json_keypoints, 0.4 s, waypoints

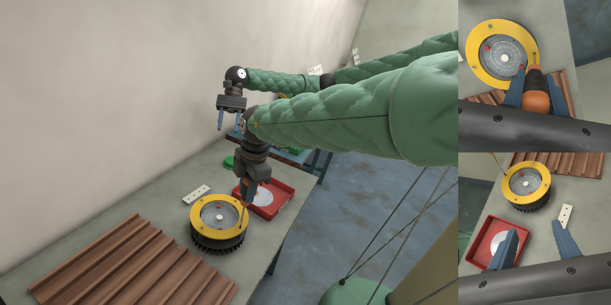R 834 -241 265, 7 71 -70, 99 -10 0, 50. L 768 63 223, 0 0 -100, -44 90 0, 27. Base. Camera 841 551 658, -2 -85 -53, -100 -3 9
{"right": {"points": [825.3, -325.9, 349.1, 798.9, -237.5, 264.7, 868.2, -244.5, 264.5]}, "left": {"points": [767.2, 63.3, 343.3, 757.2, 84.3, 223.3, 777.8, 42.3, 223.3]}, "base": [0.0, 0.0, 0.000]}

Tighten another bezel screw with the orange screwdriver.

{"right": {"points": [825.8, -326.3, 349.0, 799.4, -237.9, 264.7, 868.7, -244.9, 264.5]}, "left": {"points": [767.6, 63.9, 341.8, 772.0, 73.5, 221.8, 763.6, 54.8, 221.7]}}
